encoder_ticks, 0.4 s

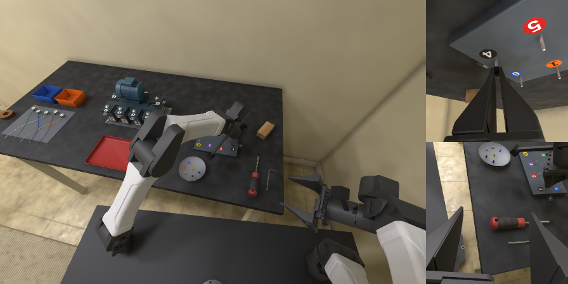R joints -21 -46 148 70 33 91, 215 -181 224, 38 75 -54, 92 -36 15, 75. L joints 39 46 76 25 90 1, 486 -40 38, 43 -33 -84, 61 79 0, 5. Camera 26 7 696, 57 6 -82, 10 -99 0
1811,1520,3728,2839,2426,3082,75,2488,2569,2910,2338,3078,2061,5

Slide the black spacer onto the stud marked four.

1811,1520,3728,2839,2426,3082,75,2488,2579,2915,2325,3077,2061,3
